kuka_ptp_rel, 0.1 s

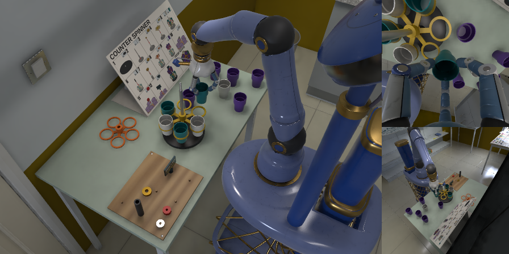R joints 4 12 -17 115 4 53 73, 425 -128 179, 2 0 -100, -11 -99 0, 46, tips 0 -31 146, 27 16 146, -27 15 146. Torso joints 529. Base. Camera -34 688 1156, 32 -52 -79, -86 -50 -2

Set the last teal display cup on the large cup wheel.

PTP_REL {A1 -1.18, A2 -0.63, A3 0.32, A4 1.29, A5 -0.12, A6 -0.74, A7 3.31}
GRIP(31.4)
